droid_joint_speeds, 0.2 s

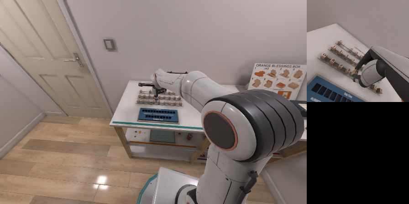R joints -32 12 104 -35 36 31, 613 316 89, 2 0 -100, 98 19 2, 7, tips 21 44 176, 23 82 178, 9 64 89, -14 60 80, -31 60 72. Torso joints 363. Base. Camera 20 179 633, 69 19 -70, 27 -96 0

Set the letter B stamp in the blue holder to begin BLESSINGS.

[0.13, -0.58, 0.72, 0.07, -0.20, -0.03, 1.00, 0.000, 0.000, 0.000, 0.000, 0.000, 0.000, 0.000, 0.000, 0.000, 0.000, 0.000, 0.000, 0.000, 0.000, 0.000, 0.000, 0.000, 0.000, 0.00]
